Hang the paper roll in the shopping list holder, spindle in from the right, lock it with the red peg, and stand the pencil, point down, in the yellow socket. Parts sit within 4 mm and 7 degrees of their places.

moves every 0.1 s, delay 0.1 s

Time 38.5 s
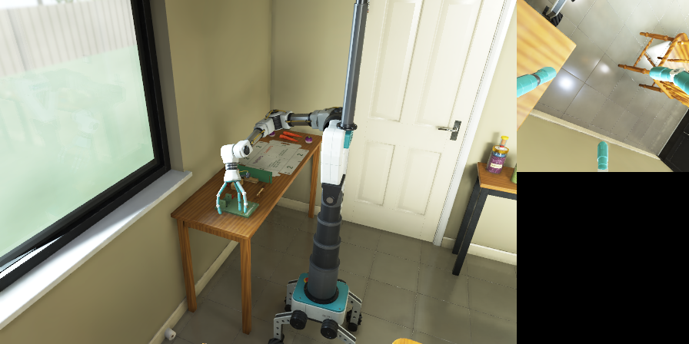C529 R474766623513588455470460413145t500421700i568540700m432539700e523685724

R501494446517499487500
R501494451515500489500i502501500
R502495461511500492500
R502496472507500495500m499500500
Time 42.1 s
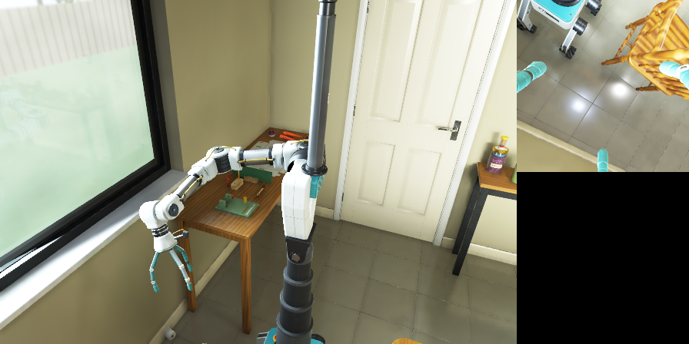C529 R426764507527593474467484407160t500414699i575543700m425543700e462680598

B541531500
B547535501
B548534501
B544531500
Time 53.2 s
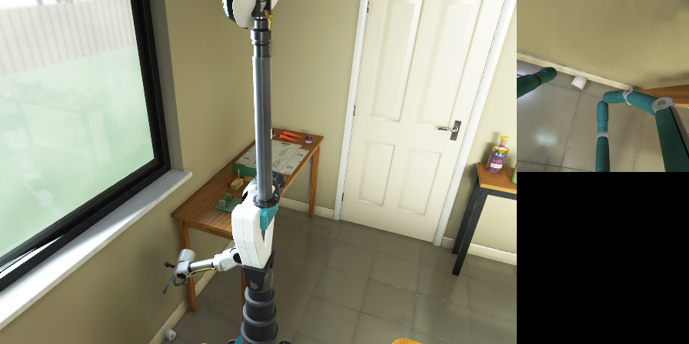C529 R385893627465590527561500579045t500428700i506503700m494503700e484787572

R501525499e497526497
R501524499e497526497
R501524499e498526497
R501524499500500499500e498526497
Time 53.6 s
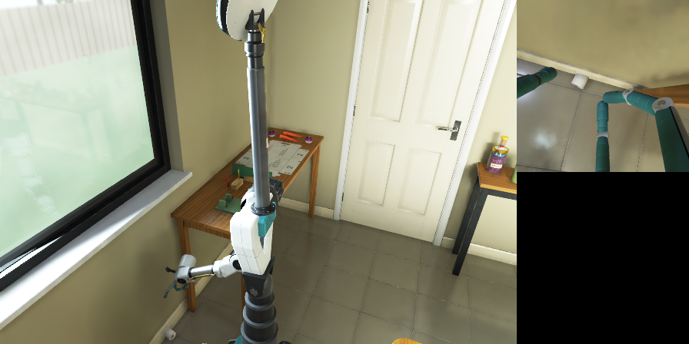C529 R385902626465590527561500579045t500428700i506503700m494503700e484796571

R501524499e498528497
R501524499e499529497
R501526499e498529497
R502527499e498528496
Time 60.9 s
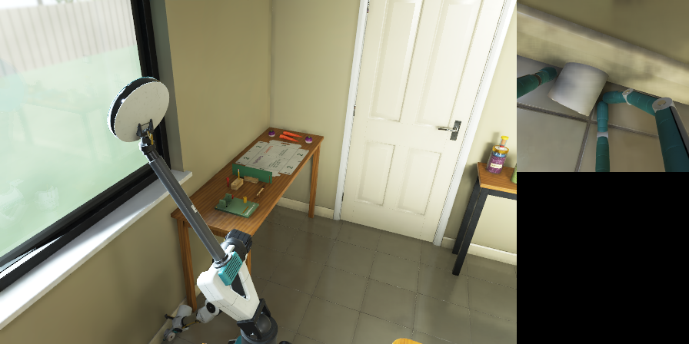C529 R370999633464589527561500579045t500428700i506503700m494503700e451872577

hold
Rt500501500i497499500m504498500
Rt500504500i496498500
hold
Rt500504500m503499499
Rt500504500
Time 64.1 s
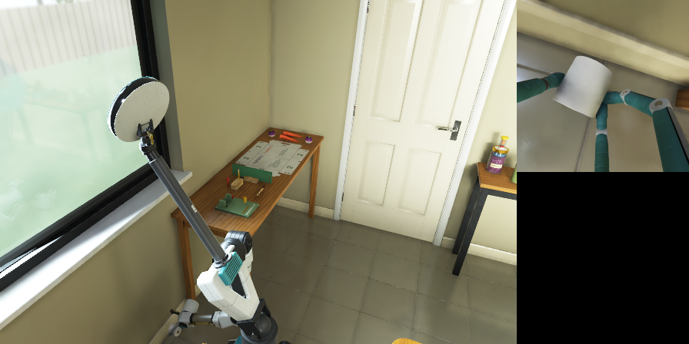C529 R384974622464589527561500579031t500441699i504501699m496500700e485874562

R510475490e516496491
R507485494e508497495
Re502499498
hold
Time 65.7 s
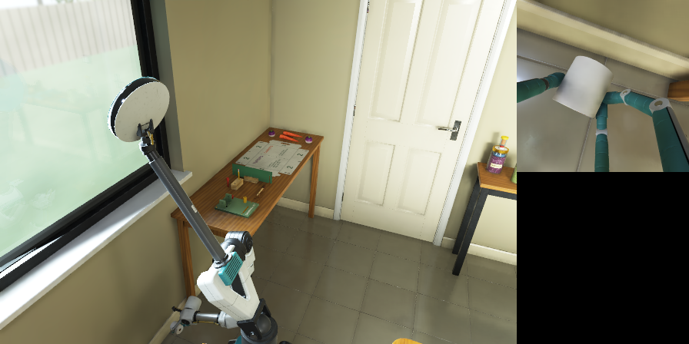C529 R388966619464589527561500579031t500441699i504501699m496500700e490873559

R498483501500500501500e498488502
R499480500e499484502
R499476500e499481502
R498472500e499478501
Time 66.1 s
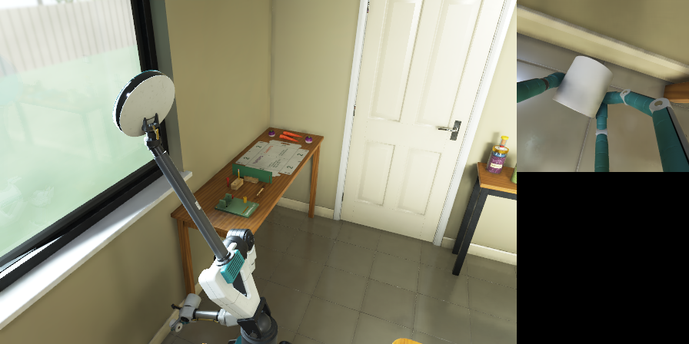C529 R387961619463589527561501579031t500441699i504501699m496500700e490870559

R499469500e499476500
R499466500e500475500
R500468500e500474500
R500470500500500500500e499474501
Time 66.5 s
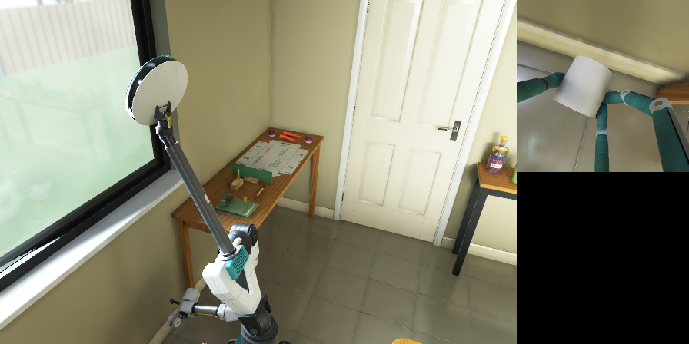C529 R386949620463589527561501579031t500441699i504501699m496500700e490860559

R500471500e499474501
R500473500e499474502
R500473500e499474502
R501474500e500474502
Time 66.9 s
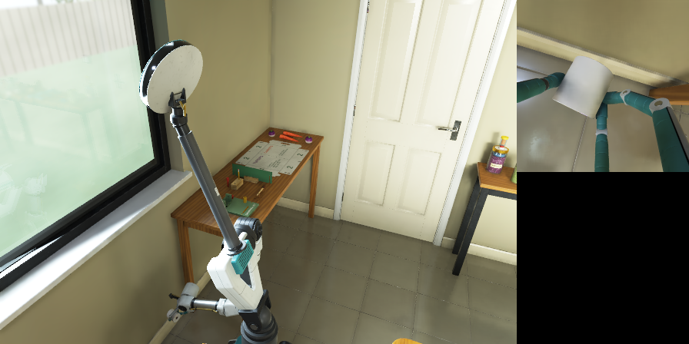C529 R386940620463589527561501579031t500441699i504501699m496500700e490851559

R500473500e500474502
R501473499e500474501
R500473499e500474501
R500473499e500474501
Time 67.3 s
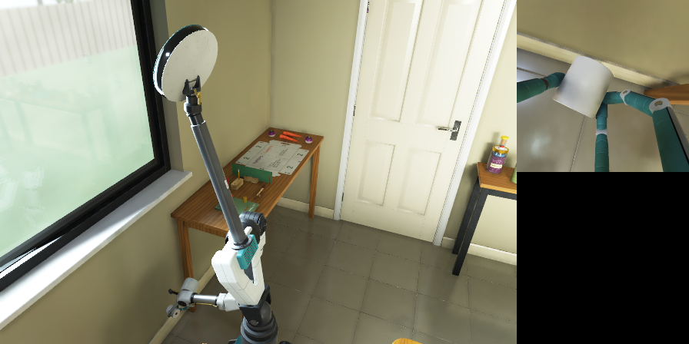C529 R386931620463589527561501579031t500441699i504501699m496500700e490842559

R500474499e499474502
R500474500e499474502
R501474499e500474502
R501474499e500474501
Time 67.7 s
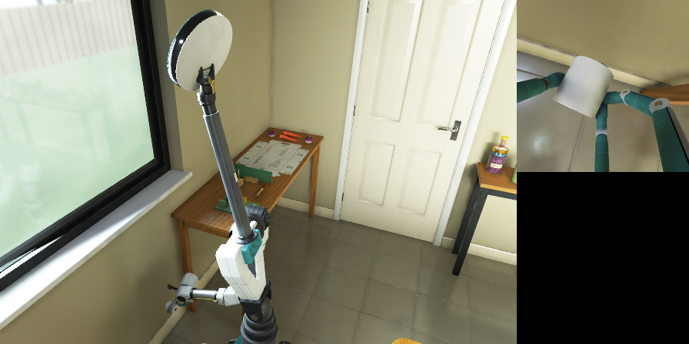C529 R386922620463589527561501579031t500441699i504501699m496500700e490833560

R501474499e500474501
R501474499e500474501
R501476500e499474502
R501476500e499473502
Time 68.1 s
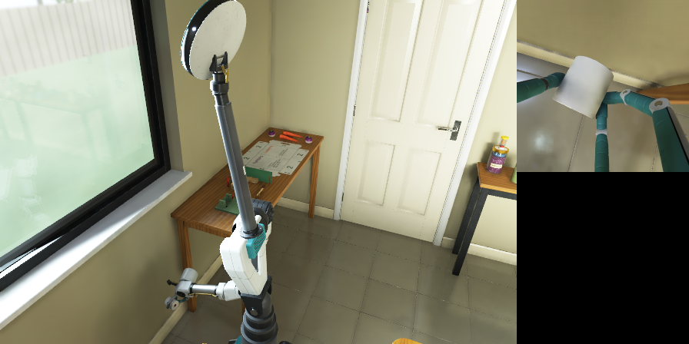C529 R386914620463589527561501579031t500441699i504501699m496500700e490824560

R501474500e499473502
R500472499e500473502
R501473499e500473502
R501474499e500473502
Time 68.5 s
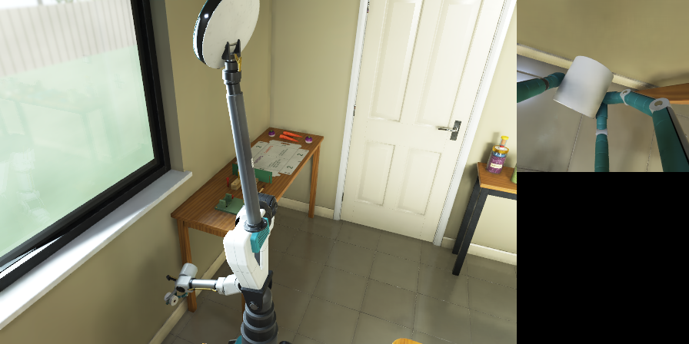C529 R386906620463589527561501579031t500441699i504501699m496500700e490815560

R502475499e499473502
R502474499e500473501
R502475499e499473502
R501474499e499472502
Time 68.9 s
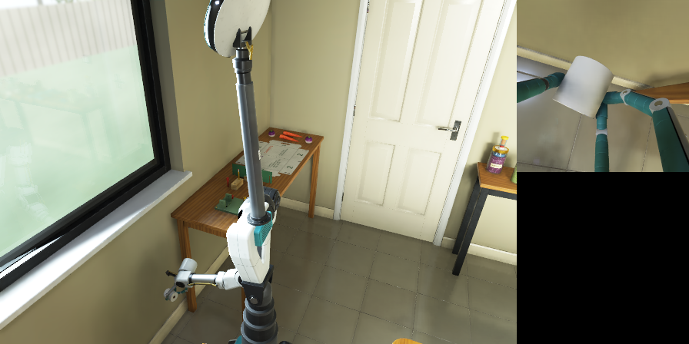C529 R387897619463589527561501579031t500441699i504501699m496500700e490806560

R501474499e499472502
R501473499e499472502
R501473499e499472502
R502473499e499472502
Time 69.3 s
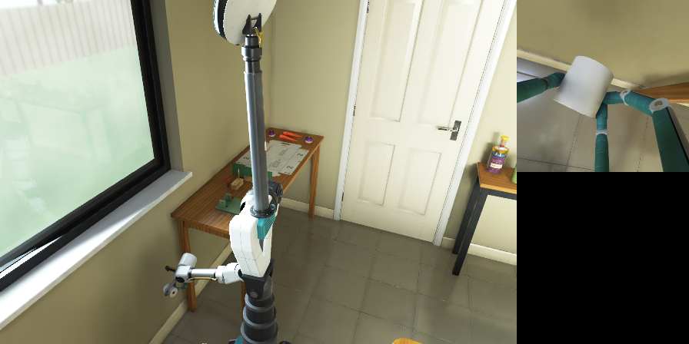C529 R387889619463589527561501579031t500441699i504501699m496500700e491796561

R501473499e498472502
R501473500e498472502
R501473499500500499500e498472502
R501472499e498472502
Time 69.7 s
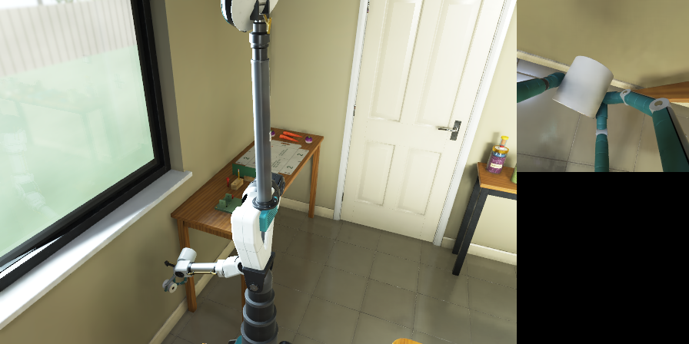C529 R387880619463589527561501579031t500441699i504501699m496500700e490786561

R501473499e499472502
R501473499e499472502
R501476499e498472503
R501479499e498473503
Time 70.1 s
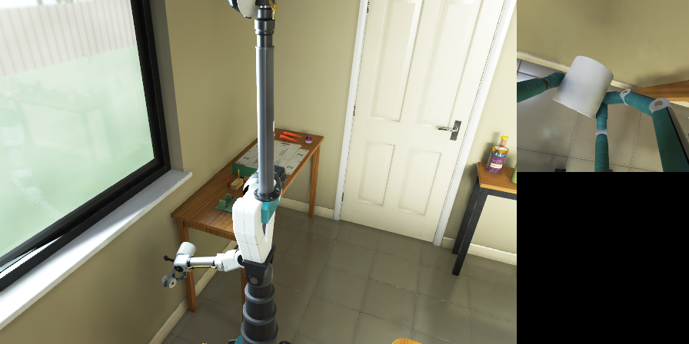C529 R388872619464589527561500579031t500441699i504501699m496500700e490777561

R501483499e498478503
R500487499e498485502
R501491499e499491501
hold
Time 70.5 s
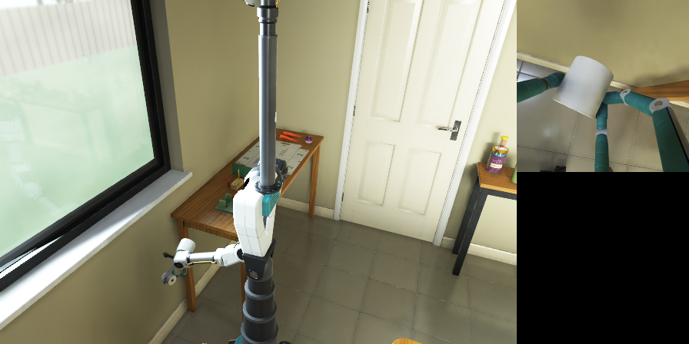C529 R388867619464589527561500579031t500441699i504501699m496500700e490771562

hold
hold
R501490500
R503482500
R505468500
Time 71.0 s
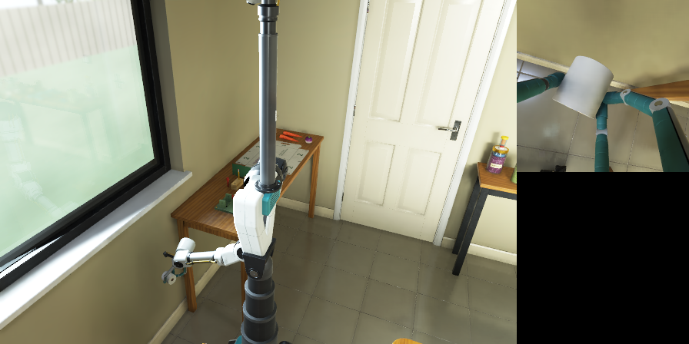C529 R388866619464589527561500579031t500441699i504501699m496500700e491770561

R507456500500499500500
R509445501500497500500
R511437502500494501500e520504496
R512433502501488501500e523505503
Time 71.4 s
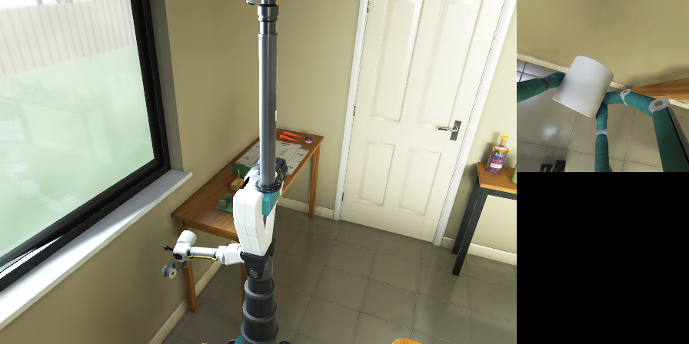C529 R390851620463589526559500581031t500441699i504501699m496500700e496771557

R512432503502483501500e524506512
R512432503502480501500e521505518
R512432503502479501500e518504523
R512431503502478501500e514503528
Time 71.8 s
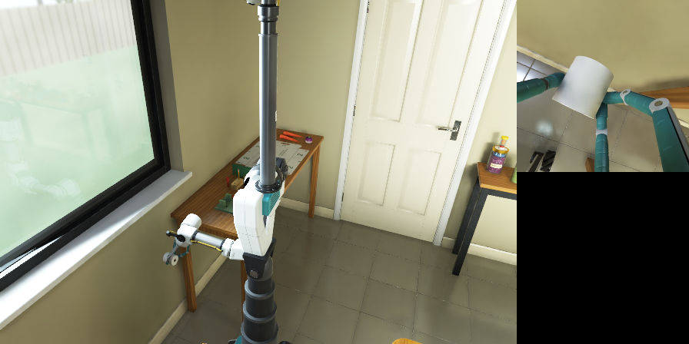C529 R394828621458588520543499590031t500441699i504501699m496500700e504773562

R512432502502478501500e509502531
R512432502502478501500e505501534
R512432503502478501500e500500537
R513432506502478502500e495498540
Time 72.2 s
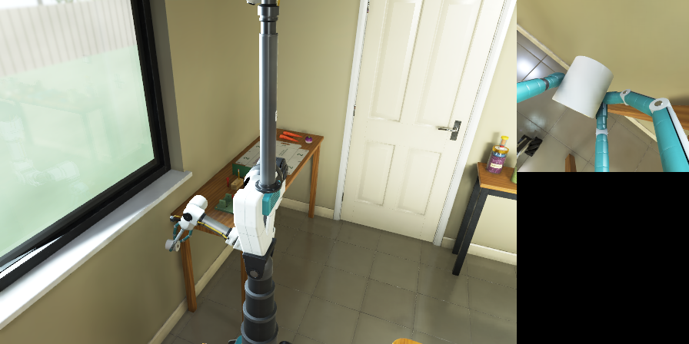C529 R398805621452587511518497598031t500441699i504501699m496500700e507774573

R514433509502478502500e492495543
R518436515501479501500e490493547
R521439521502479501500e496488559
R525445530502478501500e513482577
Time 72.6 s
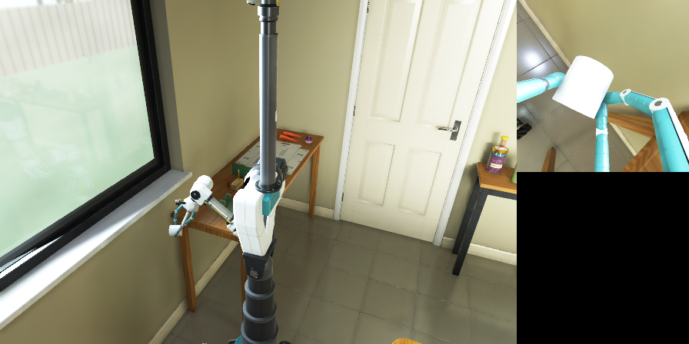C529 R402783624449586500493495600031t500441699i504501699m496500700e504772588

R529452538502478501500e531472590
R533461546502478501500e546462594
R534470551501478502500e556453588
R535479554501478502500e561446579
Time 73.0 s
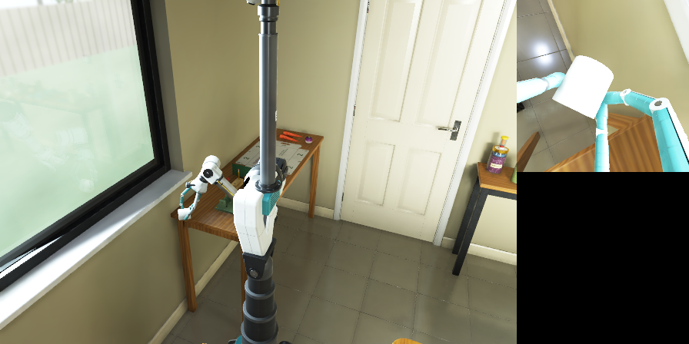C529 R412768637450586490467492594031t500441699i504501699m496500700e517760619

R535486556501478502500e554446563
R534491557501479502500
R533495557502479502500
R533498557502479502500e522460532
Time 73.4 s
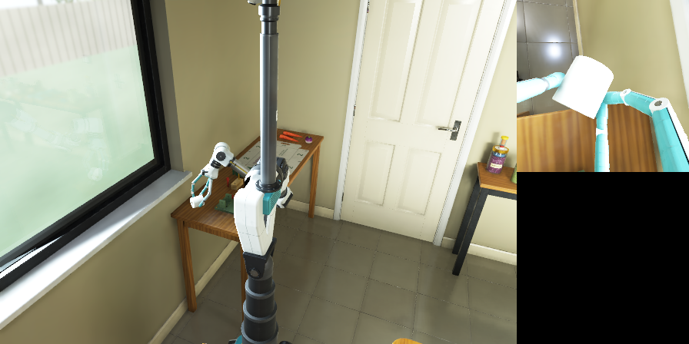C529 R424764657452585478445490583031t500441699i504501699m496500700e532745637

R533500557502478501500e517458532
R533500556502479501500
R530500553502480501500e504461527
R526501545503483501500e504461525
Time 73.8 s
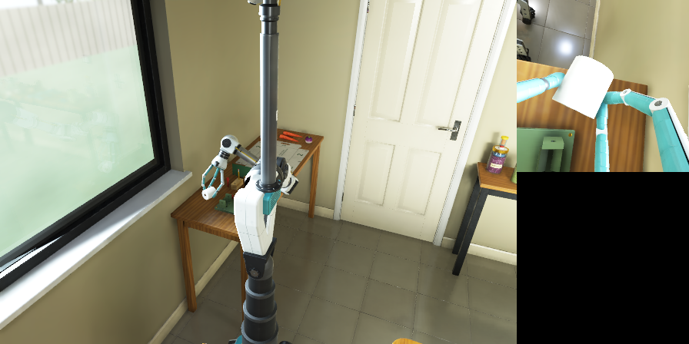C529 R435765676457585468426487566031t500441699i504501699m496500700e536731647

R522503537503486501500e501466521
R519506531502488501500
R516511527502489501500
R513516524502490500500
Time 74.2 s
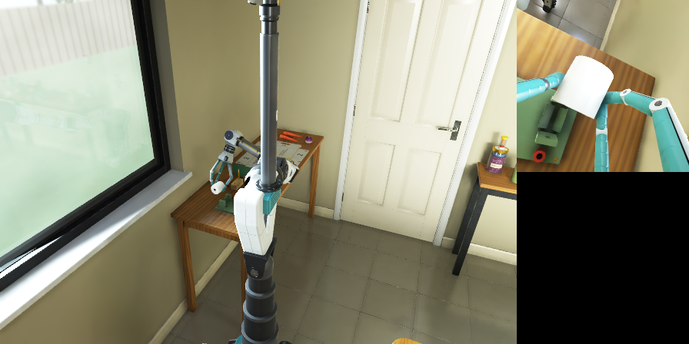C529 R442766688461585464417485553031t500441699i504501699m496500700e537723652

R511519519502490500500
R508519513501493500500
R505515508
R503509504
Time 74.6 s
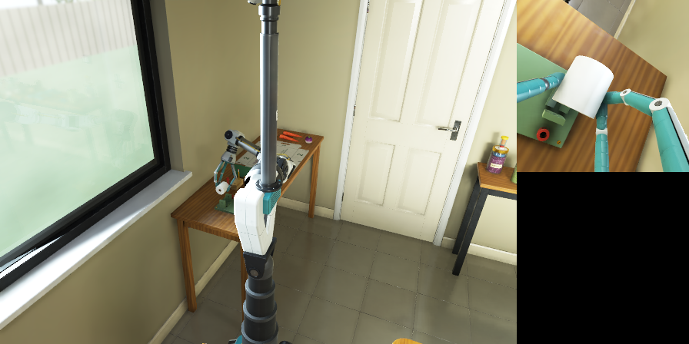C529 R446774696466585460411484542031t500441699i504501699m496500700e532720654

hold
hold
hold
hold
hold
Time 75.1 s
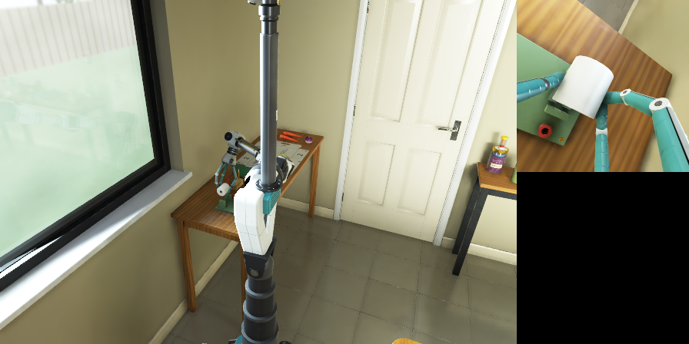C529 R447775697466585460411484542031t500441699i504501699m496500700e532721654

R501497497
hold
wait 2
R503502498
R504506499
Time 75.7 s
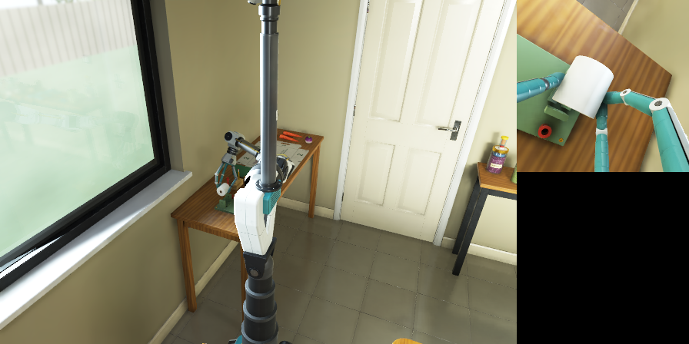C529 R447775696466585460411484542031t500441699i504501699m496500700e532721654

R506510500500499500500
R506511501
R505511501
R505511500501500501500
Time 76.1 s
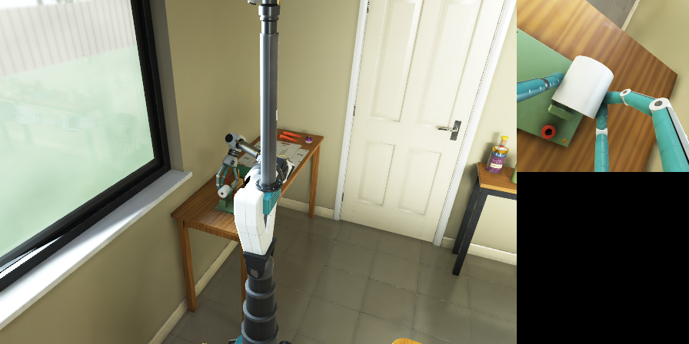C529 R449780697466585460410484541031t500441699i504501699m496500700e532722654

R504515499
R503519499
R501523499
R500524499
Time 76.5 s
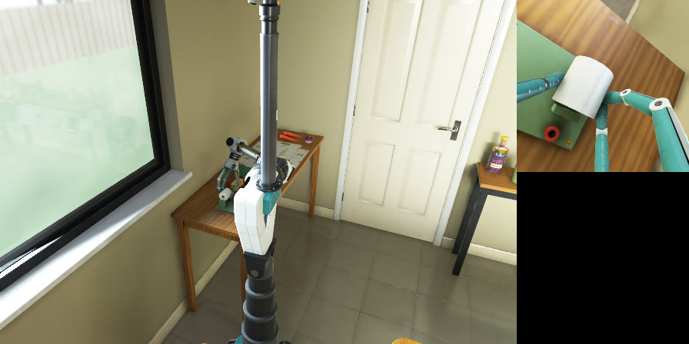C529 R449786698465585460411483541031t500441699i504501699m496500700e532724652

R500522498
R501517498
R502509498
hold
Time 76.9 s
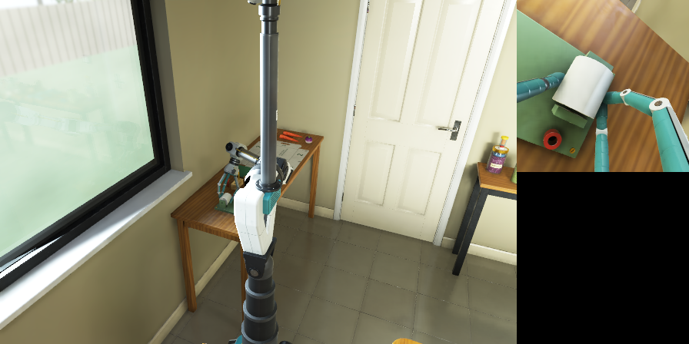C529 R449793698465585460411483541031t500441699i504501699m496500700e530726651

R501500498
hold
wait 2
Rt500488499i501501498m499502498
Rt500486499i505503500m496504499
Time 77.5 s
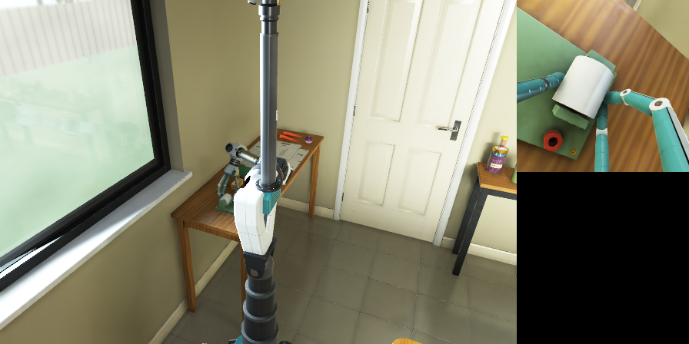C529 R449794698465585461411483541031t500441699i504501699m496500700e530726651

Rt500486499i505504500
Rt500490499i506504501m494505501
Rt500495501i505503501
Rt500498501i503502500
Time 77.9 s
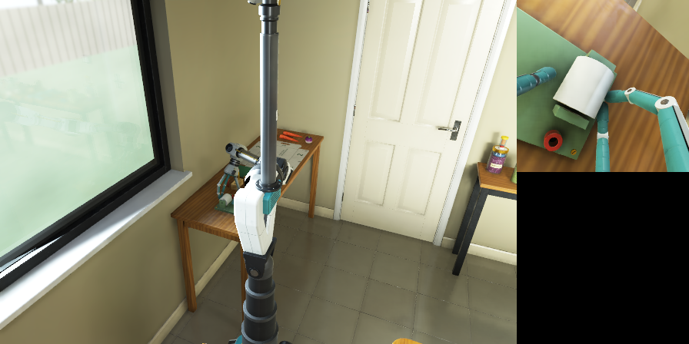C529 R449794698465585461411483541052t500425698i510506700m491505699e530726651

Rt500501501
Rt500502501
hold
Rt500501500
Rt500501500
hold
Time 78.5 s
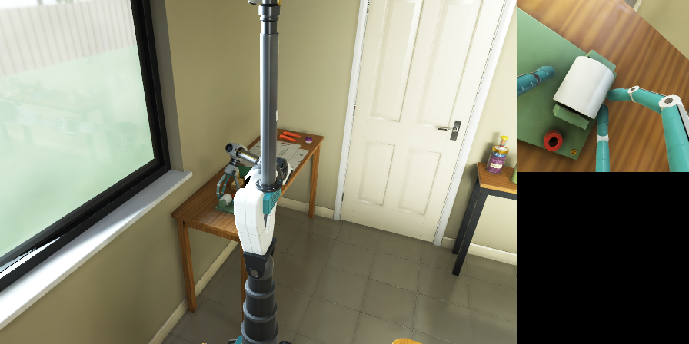C529 R449794698465585461411483541054t500426699i512507699m489506700e530726651

hold
hold
hold
R501491498t500502500i509505500m490506500
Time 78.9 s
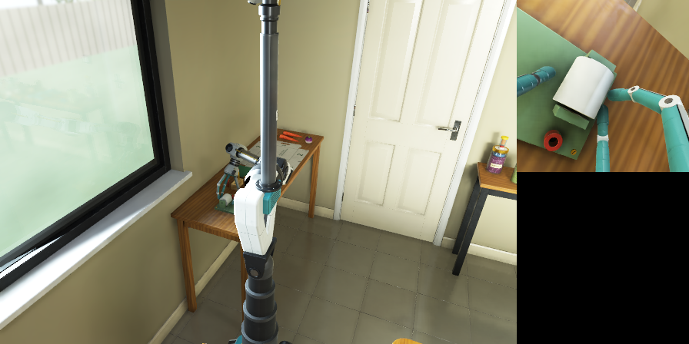C529 R449794698465585461411483541054t500426699i512507699m489506700e530726651

R501482498t500507500
R501470498t500512500
R501462498t500512500
R501454498t500512500
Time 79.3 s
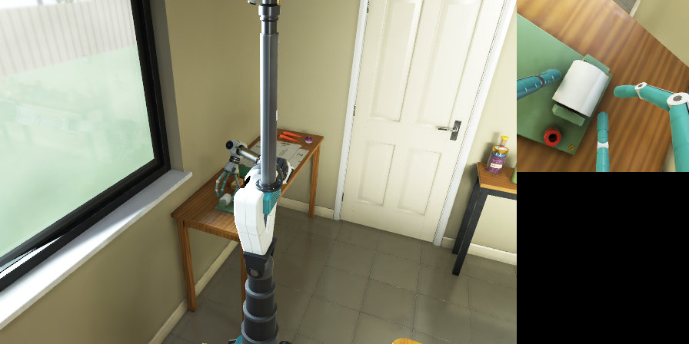C529 R449786698465585461411483541061t500437699i520512699m479512700e532724652

R501449498t500512500
R501448498t500512500e504477511
R501451498t500512500e506469514
R501461498t500512500e505472512
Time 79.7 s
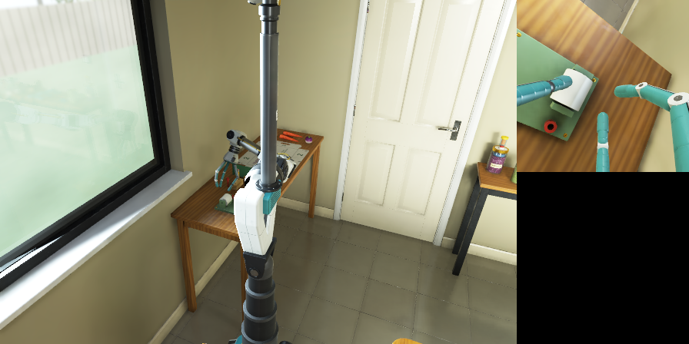C529 R449769698465585461411483541051t500452699i521512699m479512700e535717656

R501472498t500512500e503480508
R501484497t500512500
R501492498t500512500
Rt500507500
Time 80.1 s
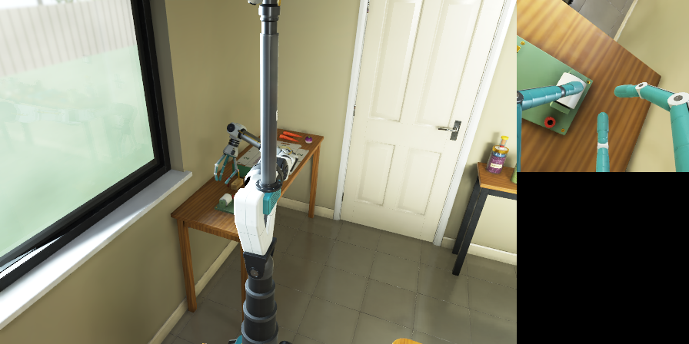C529 R449763698465585461411483541041t500468700i521512699m479512700e537712657

Rt500504499i494496498m507496498
Rt500502500i501500500m500500499
Rt500502500i498499500m502499500
Ri504502501m496502501 B497498500
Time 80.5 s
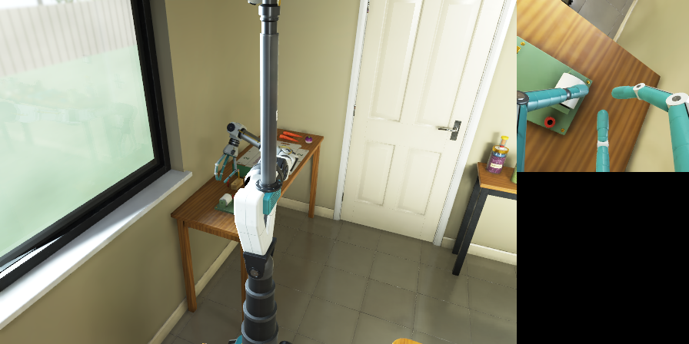C529 R449762698465585461411483541035t500473699i519511699m481511699e537712657

Rt500501500i499500500m500500501 B488492500
Rt500502500i502501500m498501500 B475484500
R504499500500500500500 B463476500
B456470500
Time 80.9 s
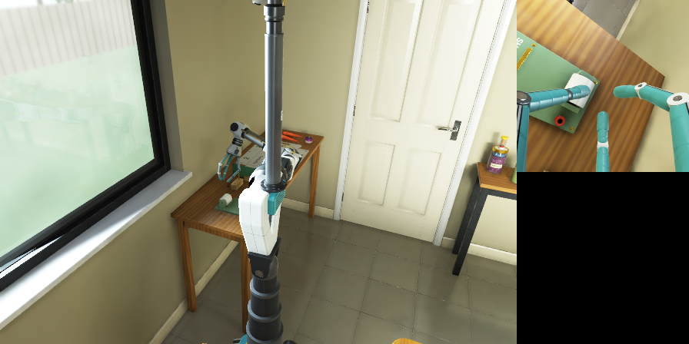C529 R460762699466585461410483541035t500475699i520512699m480512699e547712660

R503500501 B452468500
B452469500
B457473500
R499496495 B466479499
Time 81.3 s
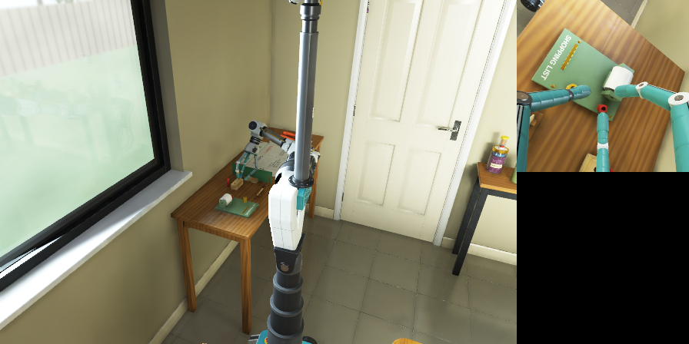C529 R484763706465585460411483541036t500475699i521512699m479512699e570711666

B478487499
B490494500
B499495500
B501488500
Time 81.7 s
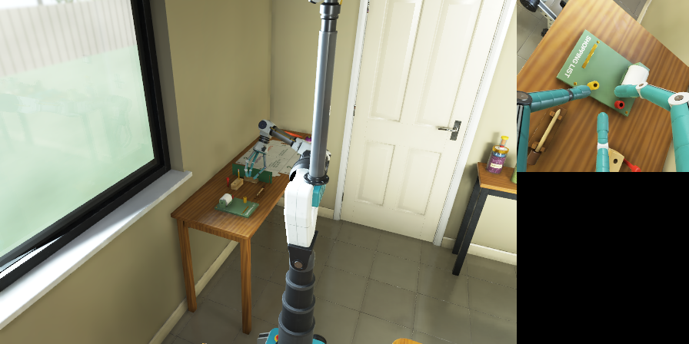C529 R490762707466585461411483541036t500475699i521512699m479512699e578711667

B500476500
B499465500
B499457500
B498451500
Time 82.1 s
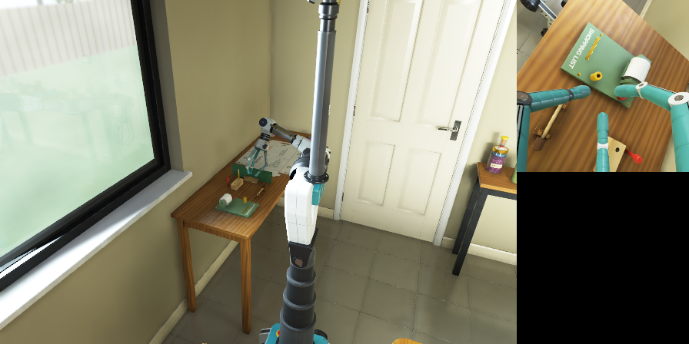C529 R495762719466585461411483541036t500475699i521512699m479512699e582711680

B498447500
B498445500
B498444500
B498444501
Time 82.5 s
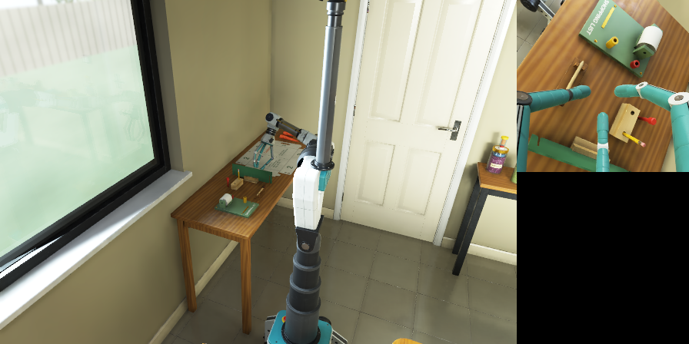C529 R504763742466585460411483541036t500475699i521512699m479512699e591711701

B498445501
B498448500
B498453500
B498460500
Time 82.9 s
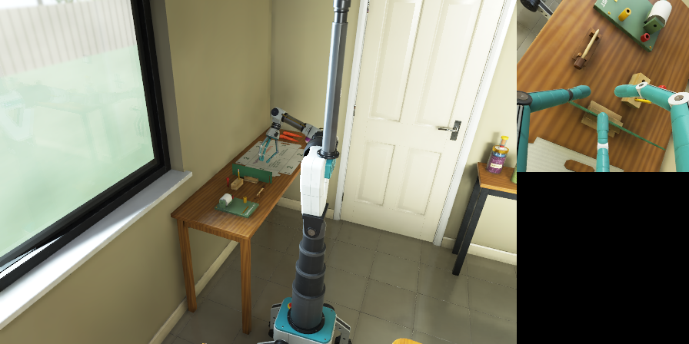C529 R512763763466585460410483541036t500475699i521512699m479512699e599711722

B499468500
B499476500
B500486500
hold
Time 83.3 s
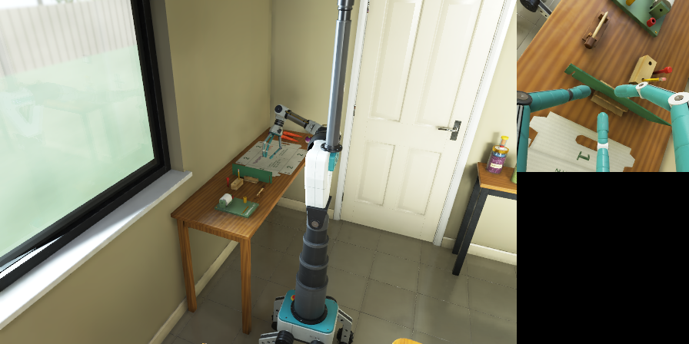C529 R516763773466585460410483541036t500475699i521512699m479512699e604711732

hold
hold
hold
hold
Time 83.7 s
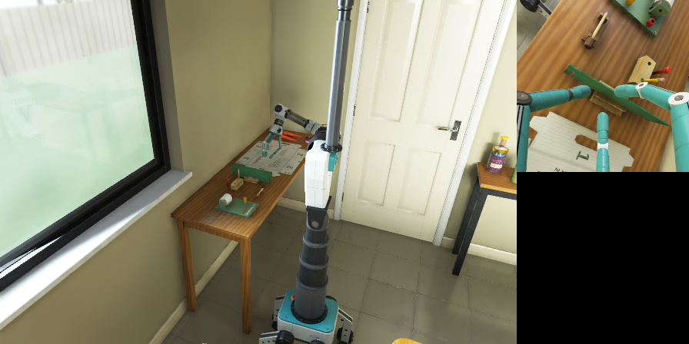C529 R516762771466585461410483541036t500475699i521512699m479512699e604711732

hold
hold
hold
hold
